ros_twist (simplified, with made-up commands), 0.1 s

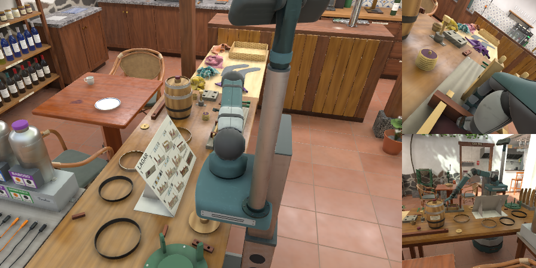R 169 -702 58, 14 -7 -99, -5 -100 6, 8, tips 14 34 124, 20 56 126, 5 57 125. Base. Camera -33 837 1049, 19 -80 -57, -97 -23 0

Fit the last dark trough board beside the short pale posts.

twist: {linear: {x: 0.000, y: 0.000, z: 0.000}, angular: {x: 0.00, y: 0.00, z: 0.00}}
gripper: {position: 0.015}
thumb: {thumb_x: 0.000, thumb_y: -0.029, thumb_z: 0.001}
index: {index_x: 0.001, index_y: 0.024, index_z: 0.002}
middle: {middle_x: 0.000, middle_y: 0.023, middle_z: 0.001}
cmd_vel: {linear: {x: 0.000, y: 0.000}, angular: {z: 0.00}}
